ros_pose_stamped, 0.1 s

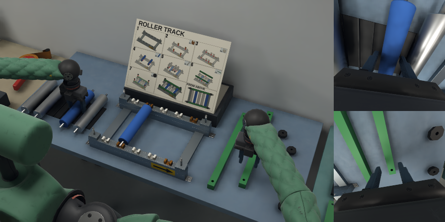R 645 -503 86, 0 0 -100, 3 -100 0, 46. L 668 272 28, 0 0 -100, 1 -100 0, 57. Base. Camera -390 -682 1322, 65 32 -69, 43 -90 -1
right_pose: {position: {x: 0.6450, y: -0.5032, z: 0.0863}, orientation: {x: 1.000, y: 0.016, z: 0.001, w: 0.001}}
right_gripper: {position: 0.0460}
left_pose: {position: {x: 0.6681, y: 0.2723, z: 0.0282}, orientation: {x: 1.000, y: 0.003, z: 0.002, w: 0.001}}
left_gripper: {position: 0.0572}
base: {forward: 0.0000, left: 0.0000, turn_left: 0.000}

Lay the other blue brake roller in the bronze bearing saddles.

right_pose: {position: {x: 0.6453, y: -0.5032, z: 0.0861}, orientation: {x: 1.000, y: 0.016, z: 0.001, w: 0.001}}
left_pose: {position: {x: 0.6684, y: 0.2721, z: 0.0291}, orientation: {x: 1.000, y: 0.003, z: 0.002, w: 0.001}}
left_gripper: {position: 0.0172}
